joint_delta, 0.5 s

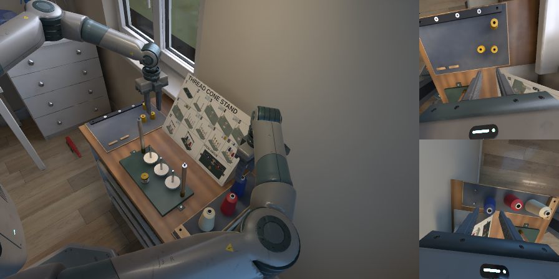R joints 87 27 -87 71 -93 90 -49, 737 -192 142, 0 0 -100, -100 -5 -1, 60. L joints 100 43 -112 89 -82 75 -44, 666 305 119, 0 0 -100, 100 4 0, 40. Torso joints 662. Base. Camera 269 -418 798, 52 46 -72, 75 -64 13

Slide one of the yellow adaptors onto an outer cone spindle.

R502500501500501502500500 L461553487349513480300500 T497 B500500500
